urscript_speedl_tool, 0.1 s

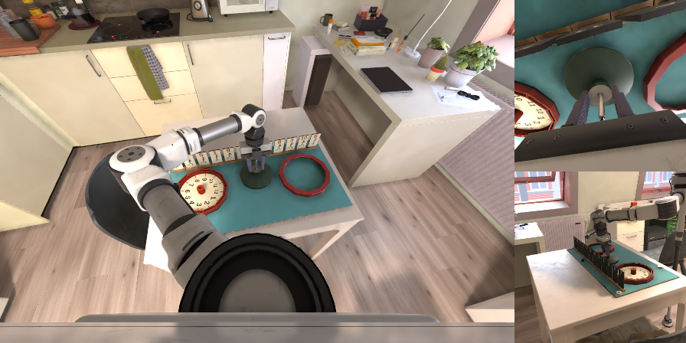R -4 613 464, 4 98 -19, 98 0 20, 40. Base. Head 0 54. Camera 1423, 0 81 59, 100 0 0

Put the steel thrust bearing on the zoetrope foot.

speedl(in_tool([0.000, 0.000, 0.000, 0.00, 0.00, 0.00]), a=5)
rq_move(137)
set_base([0.000, 0.000, 0.00])
set_head([0.00, 0.00])
